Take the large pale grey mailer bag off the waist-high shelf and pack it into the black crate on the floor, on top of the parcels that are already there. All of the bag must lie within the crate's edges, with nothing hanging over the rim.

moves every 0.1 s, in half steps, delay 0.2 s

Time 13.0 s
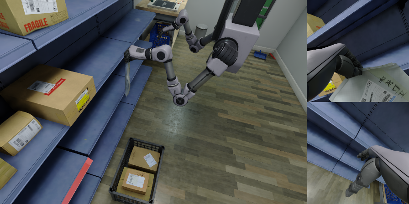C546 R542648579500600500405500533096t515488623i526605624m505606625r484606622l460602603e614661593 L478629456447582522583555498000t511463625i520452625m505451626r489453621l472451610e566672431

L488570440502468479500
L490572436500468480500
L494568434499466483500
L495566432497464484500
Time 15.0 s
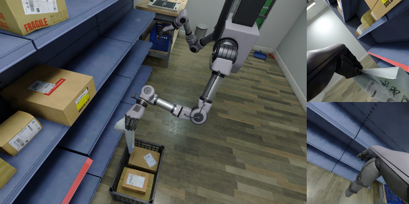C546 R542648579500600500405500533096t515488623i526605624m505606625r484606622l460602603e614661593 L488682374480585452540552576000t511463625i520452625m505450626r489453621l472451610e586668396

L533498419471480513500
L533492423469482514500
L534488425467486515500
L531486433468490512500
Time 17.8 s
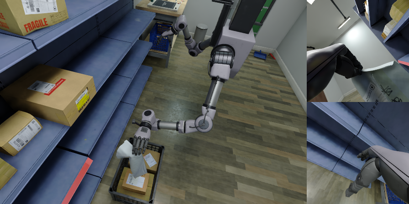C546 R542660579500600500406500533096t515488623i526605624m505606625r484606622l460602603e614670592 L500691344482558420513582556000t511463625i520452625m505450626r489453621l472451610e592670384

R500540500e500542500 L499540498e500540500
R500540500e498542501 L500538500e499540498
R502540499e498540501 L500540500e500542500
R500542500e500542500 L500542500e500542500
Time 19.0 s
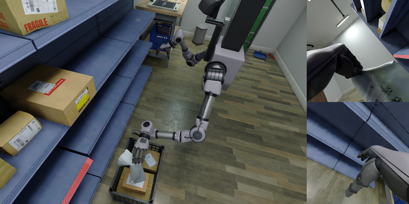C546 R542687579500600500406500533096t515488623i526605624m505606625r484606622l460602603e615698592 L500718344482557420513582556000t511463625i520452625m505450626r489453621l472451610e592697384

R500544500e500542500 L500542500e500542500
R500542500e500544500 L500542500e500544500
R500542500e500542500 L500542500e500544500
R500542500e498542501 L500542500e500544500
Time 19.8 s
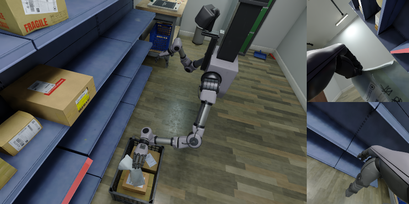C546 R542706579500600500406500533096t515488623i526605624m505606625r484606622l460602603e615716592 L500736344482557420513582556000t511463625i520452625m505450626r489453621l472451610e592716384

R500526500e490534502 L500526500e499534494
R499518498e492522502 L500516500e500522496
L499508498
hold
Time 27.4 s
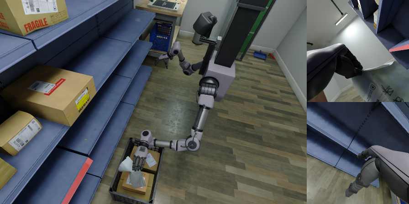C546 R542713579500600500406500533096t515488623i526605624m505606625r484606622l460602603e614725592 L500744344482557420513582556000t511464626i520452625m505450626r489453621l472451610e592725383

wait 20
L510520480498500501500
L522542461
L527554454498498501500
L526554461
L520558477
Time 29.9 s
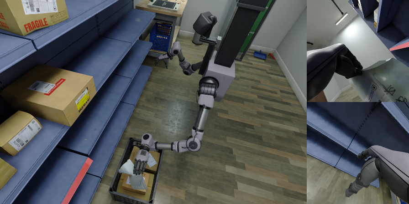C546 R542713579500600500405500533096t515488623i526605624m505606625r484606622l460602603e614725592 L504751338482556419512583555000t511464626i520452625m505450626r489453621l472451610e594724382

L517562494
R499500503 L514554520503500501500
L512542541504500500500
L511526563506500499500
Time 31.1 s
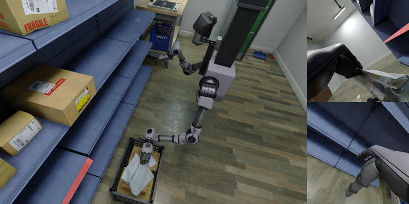C546 R542713579500600500406500533096t515488623i526605624m505606625r484606622l460602603e614725592 L511772367486564424512577563000t511464625i520452625m505450626r489453621l472451610e599739405

L503542578510496498500
L501528550
L498510521504500500500
hold
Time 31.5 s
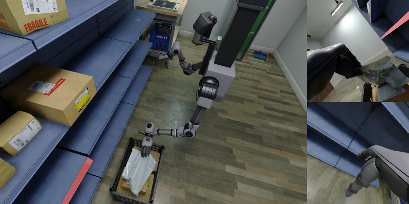C546 R542713580500600500406500533096t515488623i526605624m505606625r484606622l460602603e614725592 L512781385489569429511572568000t511464625i520452625m505450626r489453621l472451610e597744422

hold
L501500497
hold
hold
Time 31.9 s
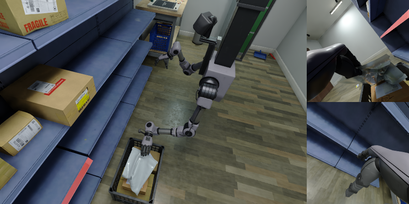C546 R542713579500600500405500533096t515488623i526605624m505606625r484606622l460602603e614725592 L512781385488570429511572569000t511464625i520452625m505450626r489453621l472451610e597744422

hold
hold
hold
hold
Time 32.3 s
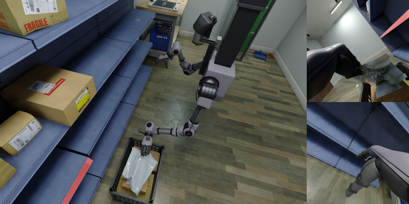C546 R542713579500600500406500533096t515488623i526605624m505606625r484606622l460602603e614725592 L512781385488570429511572569000t511464625i520452625m505450626r489453621l472451610e597744422

hold
L500500500498500501500
hold
hold
hold
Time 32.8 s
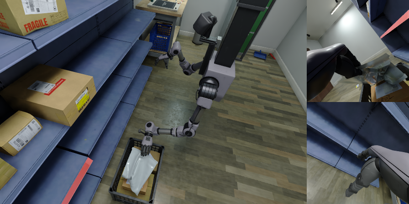C546 R542713579500600500406500533096t515488623i526605624m505606625r484606622l460602603e614725593 L512781385488569429511572568000t512464625i520452625m505450626r489453621l472451610e597744422

hold
hold
hold
hold
hold
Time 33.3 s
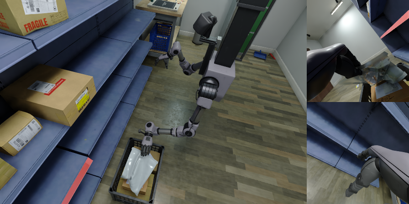C546 R542713579500600500406500533096t515488623i526605624m505606625r484606622l460602603e614725593 L512781385488569429511572568000t512464625i520452625m505450626r489453621l472451610e597744422

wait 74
L500502504502500499500
L500520529506500499500
R500500500 L502540556510500498500
L501550570512500497500
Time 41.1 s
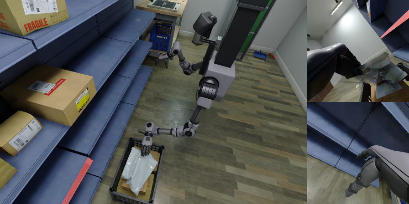C546 R542713579500600500406500533096t515488623i526605624m505606625r484606622l460602603e614725593 L512782386488570429511572569000t512464626i520452625m505450626r489453621l472451610e597744424

L500554572513500499500
L499558564514500498500
L501560555514500498500
L500566548514500498500
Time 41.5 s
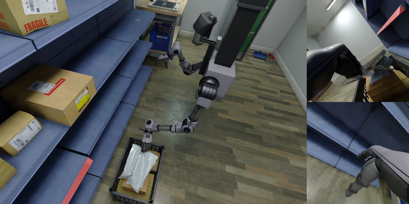C546 R542713579500600500406500533096t515488623i526605624m505606625r484606622l460602603e614725592 L512793400489576436512565575000t512464626i520452625m505450626r489453621l472451610e595745435

L500572544514500498500
L499572536514500498500
L498570529514502498500
L498568521513502499500
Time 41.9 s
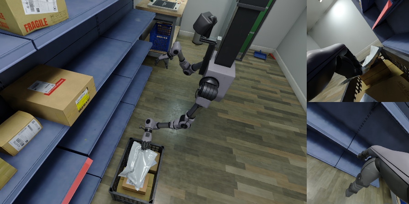C546 R542713579500600500406500533096t515488623i526605624m505606625r484606622l460602603e614725592 L512807410491582443513558581000t512464626i520452625m505451626r489453621l472451610e589744443

L499564512513500499500
L497562508510500498500
L496556506508500498500
L498534505506500499500
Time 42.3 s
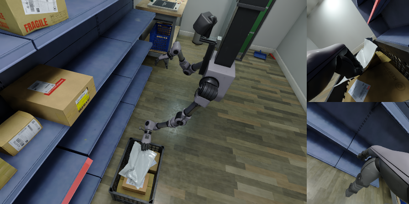C546 R542713579500600500406500533096t515488623i526605624m505606625r484606622l460602603e614725592 L512820414491586450514551585000t512464626i520452625m505450626r489453621l472451610e582742447

L501512502
hold
hold
hold
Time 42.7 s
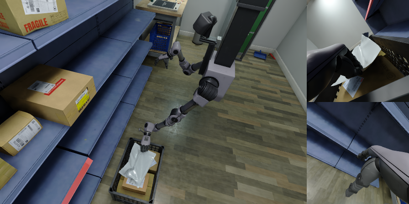C546 R541713579500600500405500533096t515488623i526605624m505606625r484606622l460602603e614725592 L511828415491588453514548587000t512464626i520452625m505450626r489453621l472451610e573739450

hold
hold
L497500499
hold
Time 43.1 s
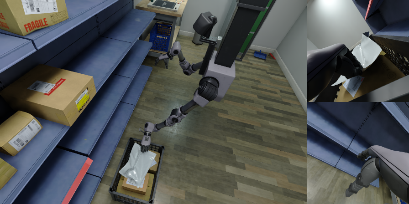C546 R542713579500600500406500533096t515488623i526605624m505606625r484606622l460602603e614725592 L512828415492588453515548587000t512464626i520452625m505450626r489453621l472451610e573739450

hold
hold
hold
hold
hold
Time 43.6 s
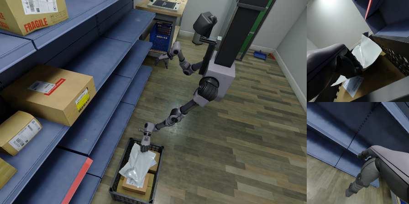C546 R542713579500600500406500533096t515488623i526605624m505606625r484606622l460602603e614725592 L511828415492588453515548587000t512464626i520452625m505450626r489453621l472451610e572738450

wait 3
Lt504489497i500502499m500501499r500497501l500498500
Lt503498498i501493501m500493500r499491501l499493500
Lt503507499i501484502m500487500r498480502l497485500
Lt503509499i502482501m500487499r499485500l497486500
Lt501510500i502484500m500489500r499492499l498492500
Li501493499r500496499l499493500
Lt500502500
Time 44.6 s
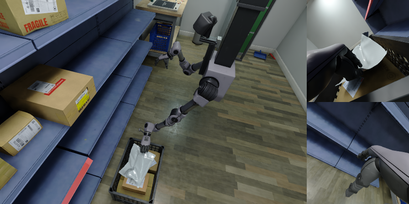C546 R542713579500600500406500533096t515488623i526605624m505606625r484606622l460602603e614725592 L511828415492588453515548587014t515468624i522440627m505440625r488437623l469439610e572738450

hold
hold
Lt500499500
L501494511t500502500i500497500m500497500r500497500l499497500
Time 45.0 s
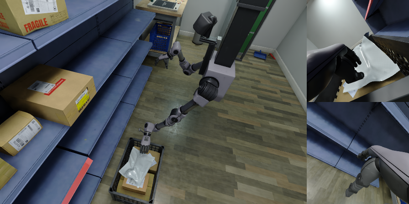C546 R542713579500600500406500533096t515488623i526605624m505606625r484606622l460602603e614725592 L511828415492588453515548587025t515474624i522433626m505434625r487433622l468432610e572738450

L504482529l500498500
L507464534t500503500m500497500l500498500
L506444523t500505500i500495500m500495500r500495500l499496500
L503424507497500499500t500508500i501493500m500492500r499492500l498492500
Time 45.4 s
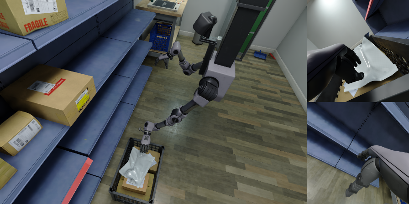C546 R542713579500600500405500533096t515488623i526605624m505606625r484606622l460602603e614725592 L512825419492588453515547587029t515475624i522431626m505431625r487431622l467430610e579741450

L500410496496500500500t500509500i501491500m500491500r499491500l498491500
L498402492
L498400492496500502500
L499400494
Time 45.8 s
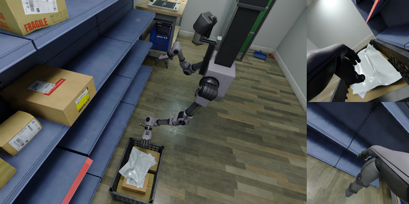C546 R542713579500600500405500533096t515488623i526605624m505606625r484606622l460602603e614725592 L512808420492588452515548586046t515483624i523423626m505422625r486422622l465422610e593745447

L499400494496500500500
L499424494
L498462496
hold
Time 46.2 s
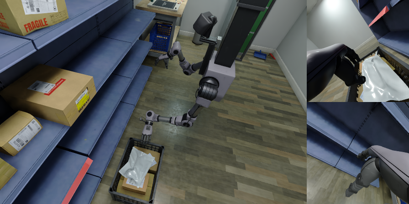C546 R542713579500600500405500533096t515488623i526605624m505606625r484606622l460602603e614725592 L512790420492587451515549586050t515485624i523421626m505421625r486421622l465420610e598745445

hold
hold
hold
hold
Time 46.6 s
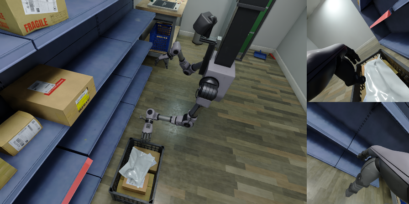C546 R542713579500600500406500533096t515488623i526605624m505606625r484606622l460602603e614725592 L512785419492587451515550585050t515485624i523421626m505421625r486421622l465420610e598746445

hold
hold
hold
hold
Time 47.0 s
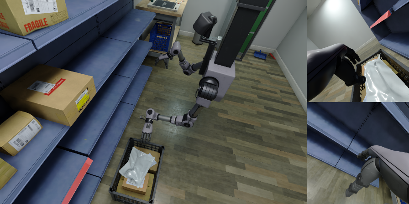C546 R542713579500600500406500533096t515488623i526605624m505606625r484606622l460602603e614725592 L512785419492586450515550585050t515485624i523421626m505421625r486421622l465420610e598746445

hold
hold
hold
hold
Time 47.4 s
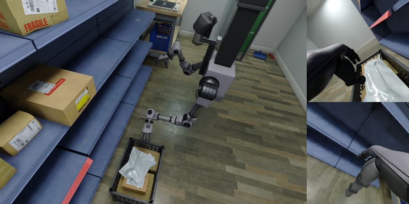C546 R542713579500600500406500533096t515488623i526605624m505606625r484606622l460602603e614725592 L512785419492586450515550585050t515485624i523421626m505421625r486421622l465420610e598746445

done
